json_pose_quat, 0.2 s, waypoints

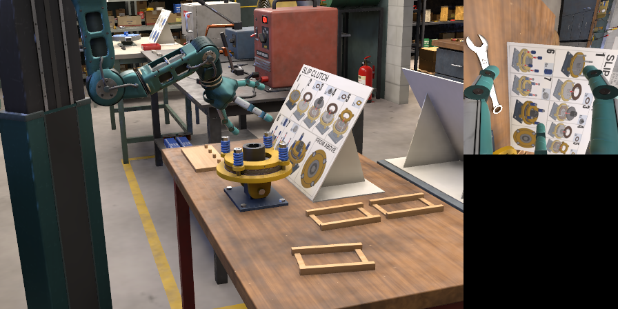R 328 340 159, 48 66 -58, 70 11 71, 148, tips 0 -84 153, 73 42 153, -73 42 153. Base. Camera 1095 -1079 529, -49 82 -29, 86 50 -4
{"arm": {"position": [0.328, 0.340, 0.159], "rotation": [0.023, 0.485, 0.743, 0.460], "gripper": 0.148, "thumb": [0.000, -0.084, 0.153], "index": [0.073, 0.042, 0.153], "middle": [-0.073, 0.042, 0.153]}, "base": [0.000, 0.000, 0.000]}

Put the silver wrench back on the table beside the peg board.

{"done": true}
